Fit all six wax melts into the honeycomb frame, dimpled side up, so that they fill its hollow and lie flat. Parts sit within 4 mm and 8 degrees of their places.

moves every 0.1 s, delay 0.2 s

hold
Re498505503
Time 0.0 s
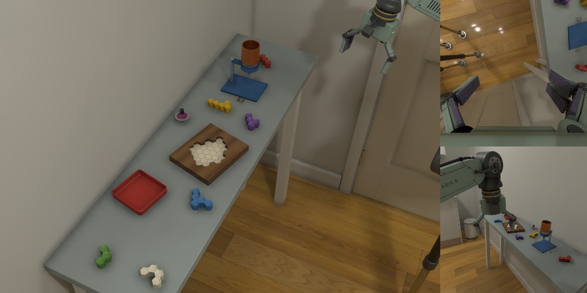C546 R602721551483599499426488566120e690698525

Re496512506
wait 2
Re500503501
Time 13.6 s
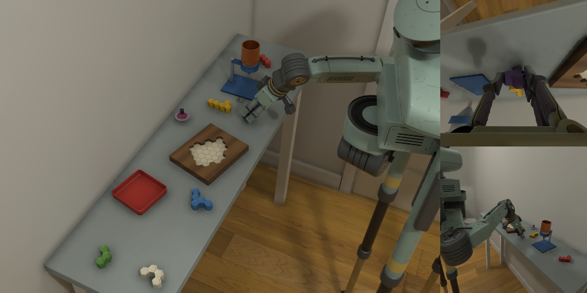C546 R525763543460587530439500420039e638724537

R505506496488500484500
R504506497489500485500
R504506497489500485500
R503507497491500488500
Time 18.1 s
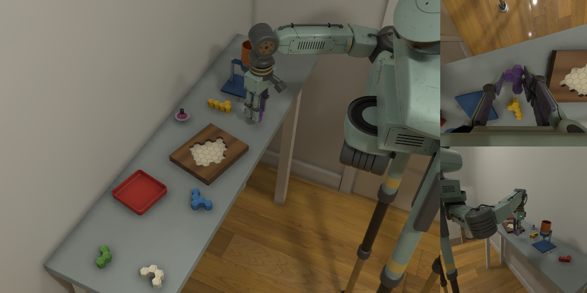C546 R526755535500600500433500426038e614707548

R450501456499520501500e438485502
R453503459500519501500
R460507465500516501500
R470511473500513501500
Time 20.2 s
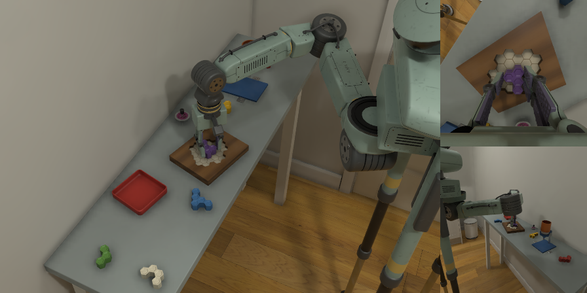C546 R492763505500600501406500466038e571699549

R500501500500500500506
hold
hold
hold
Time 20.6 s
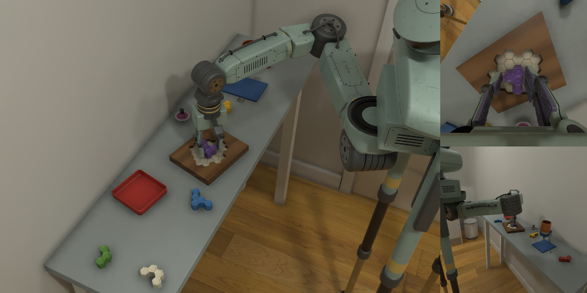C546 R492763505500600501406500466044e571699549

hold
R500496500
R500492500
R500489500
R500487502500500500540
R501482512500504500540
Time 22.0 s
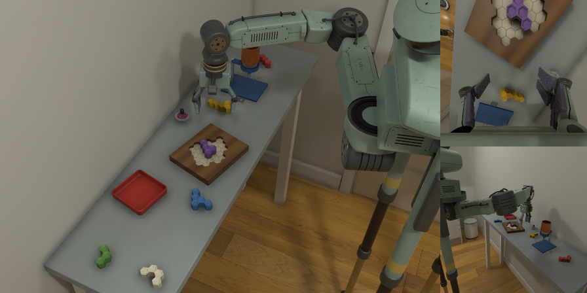C546 R496752538500600500401500513093e585695549

R505516536501518500500
R502517520501513500500
R500514508501508500500
R500508501
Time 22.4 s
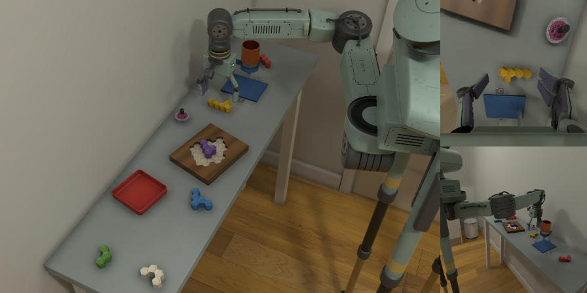C546 R499756555500600499409500541093e589698550

hold
hold
R500500499500500500500
hold
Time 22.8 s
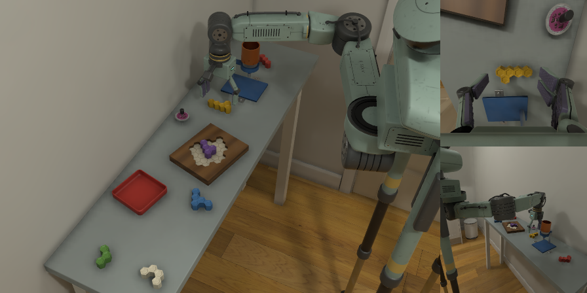C546 R499760557500600500412500547093e589699550

R499503500
R499507500
R500511500
R500513500500499500500e499504501
R500511501e500501500
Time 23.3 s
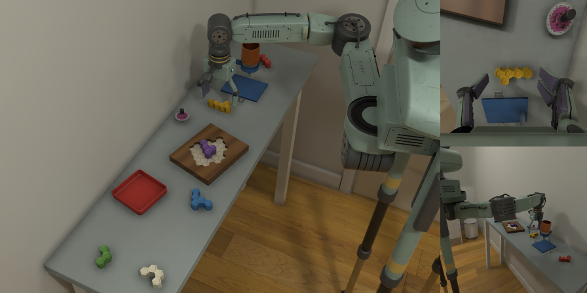C546 R499762557500600500412500547093e589700550

R500508500500500500477e501501500
R500505500e500504501
Re500503501
hold
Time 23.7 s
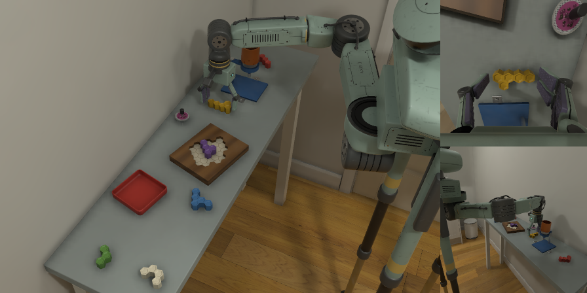C546 R499766557500600500412500547092e589701551

R500500500
hold
hold
R500495500
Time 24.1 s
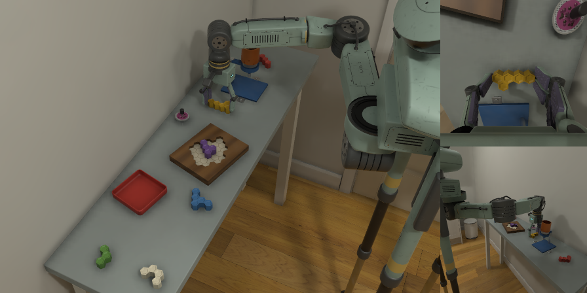C546 R499767557500600500412500547079e589702551

R500489500
R500477499
R499469496500497500500
R497470488500487500500e497485496
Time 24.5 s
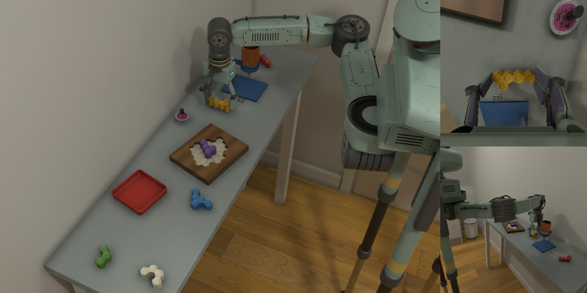C546 R499764557500600500412500547078e589701551

R495479480500475500500e495489497
R493487475500468500500
R493492474500466500500
R493496473500465500500
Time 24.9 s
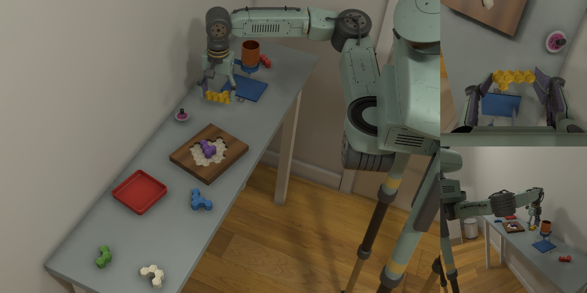C546 R497753552500600500403500525078e588696549

R493498473500465500500e491504501
R493499473500466499500e489502500
R493500472499466499500e488503500
R492500472499466500500e487504500
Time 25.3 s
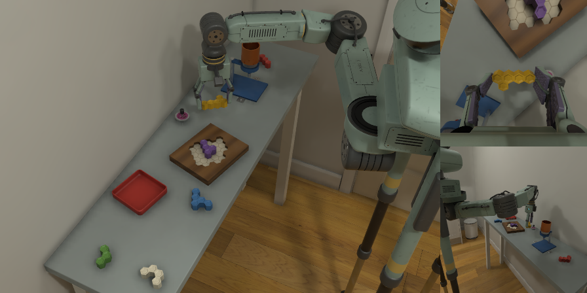C546 R495751540500600501403500475078e585698550

R493500473500466500500e489506501
R493500473500465500500e486505500
R493500474499466500500e486506500
R492500473499465500500e484505499
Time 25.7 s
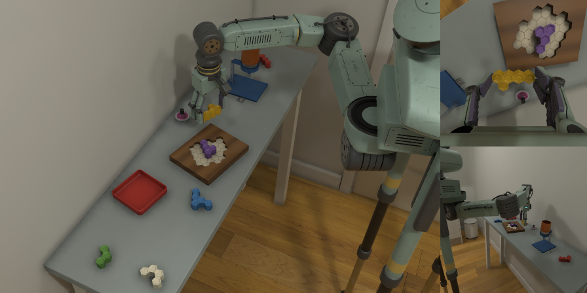C546 R492751529500600500427500432078e580699550

R493500473500466500500e484505499
R493501473500466500500e482506498
R493503473500465500500e482507498
R493505474500466500500e483507498
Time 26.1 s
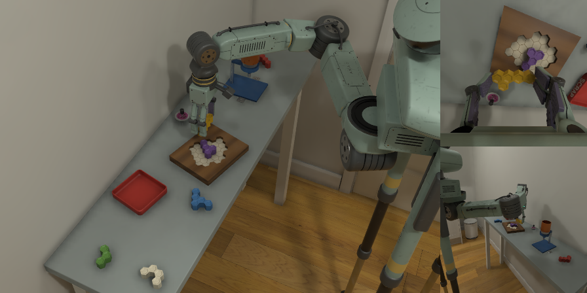C546 R489751518500600500468500405078e573701549

R494506477500469500500e485507498
R496509482499474500500e489509499
R497510488499479500500
R498509494500485501500
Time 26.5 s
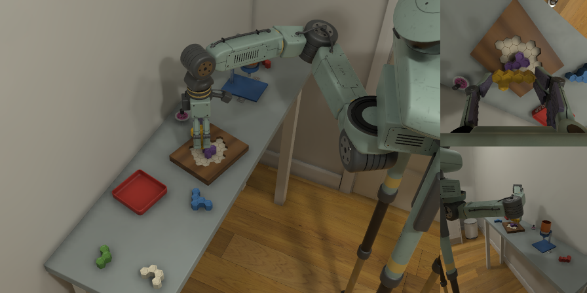C546 R486753507500600500515500401078e566704549

R499506498500491501500
R500503500500496500500
hold
hold
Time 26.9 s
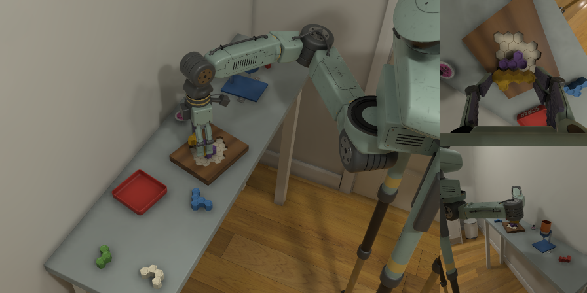C546 R485756505500600500534500406078e564707549

hold
R501502500
R501503500
R500505500
R500506500
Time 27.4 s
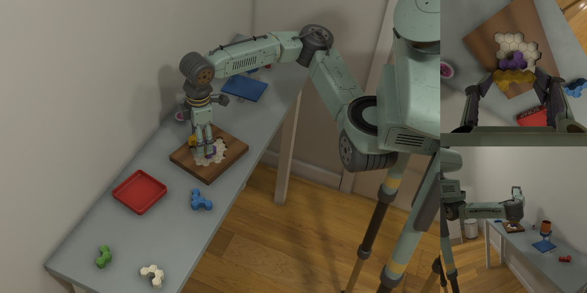C546 R485757505500600500534500406078e564708549

R500508500
R500508500
R500509500
R500509500
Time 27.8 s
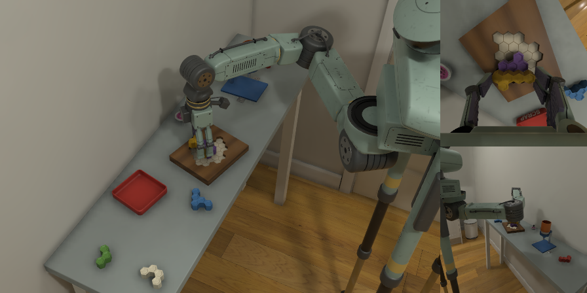C546 R486759505500600500534500406078e564709549

R500507500
R500505500
hold
hold
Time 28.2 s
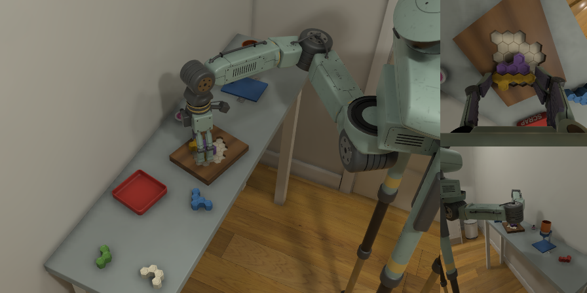C546 R486763505500600500534500406078e564711549

hold
R500500500500500500510
R500500500500500500506
hold
hold
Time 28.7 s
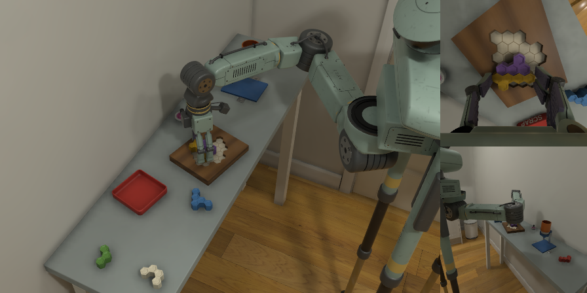C546 R486764505500600500534500406078e564711549

hold
hold
R500497500
R500493500
R500490500e500492499
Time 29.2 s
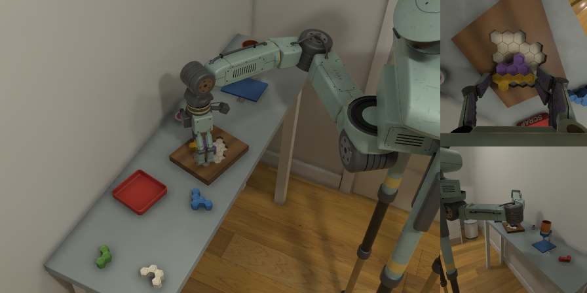C546 R486764505500600500534500406085e564711549

R499488499e500490499
R497482493500499500500
R495478483500497500488
R491482466500495500500
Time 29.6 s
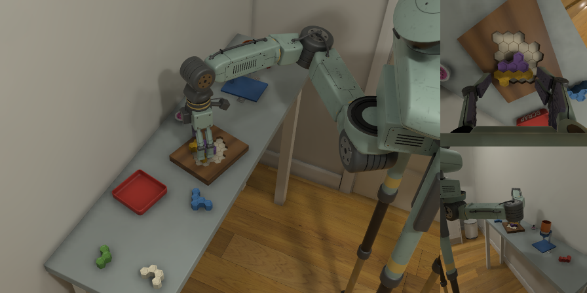C546 R485759505500600500534500406085e564709549

R488490450500493500500e464489485
R485496440500491500500e456490480
R484499438500491500500e453494476
R484500439500491500500e454495473
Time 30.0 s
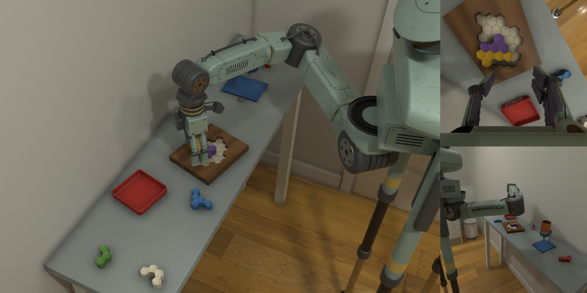C546 R481753489500600500542500409073e554704545

R484500437500491500500e453495468
R484500439499491500500e456497466
R484500437499491500500e457497462
R484500439499491500500
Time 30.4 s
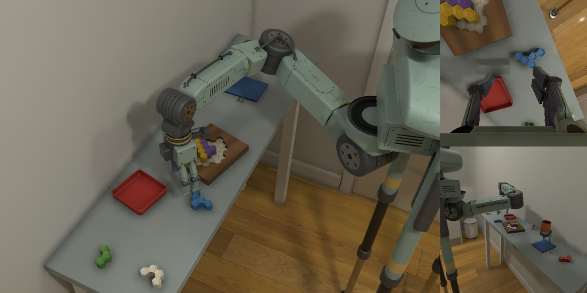C546 R476752466500600501552501415073e535701533

R484500438500491501500
R484500439500491501500e465500453
R484501439499491501500e468498449
R484502440499492500500e472501449
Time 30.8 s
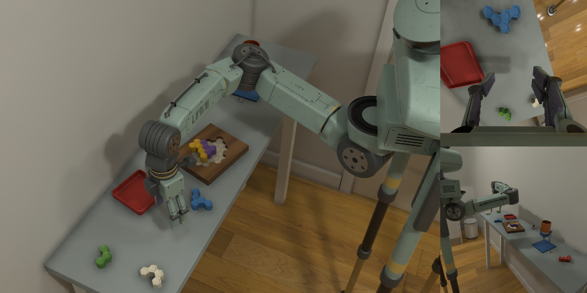C546 R468752437500600501564500423073e517701515

R485504445500492500500e477503451
R488509453500493501500e482505457
R491514467499495501500e489507472
R495515482499496501500
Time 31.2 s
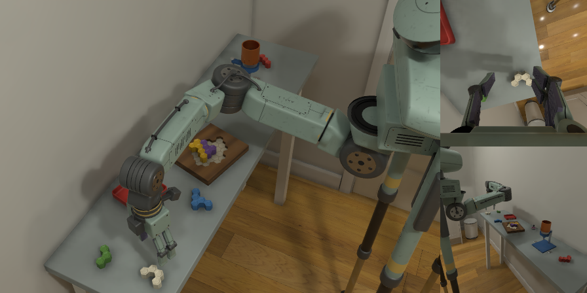C546 R463753415501600501572500430073e505701494

R497512494
R499508499
hold
hold
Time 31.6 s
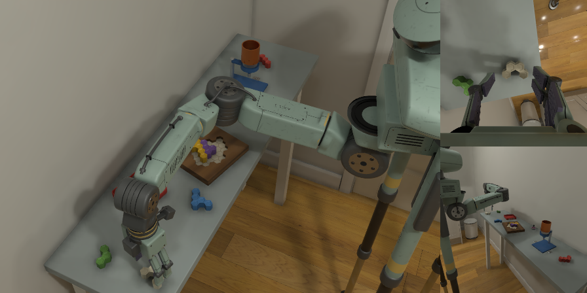C546 R460759406500600501576500435073e502704485

hold
R502503500
R503507499
R503511499
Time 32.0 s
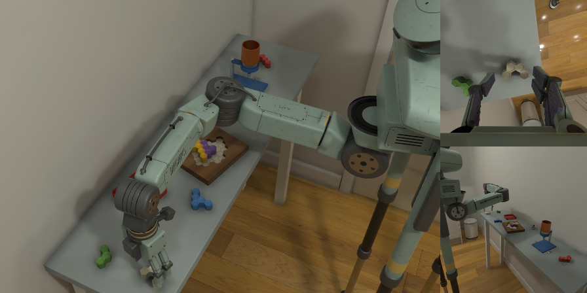C546 R460759406500600500576500435073e502704486

R502512499
R500511499
R500508500500499500478
R500505500
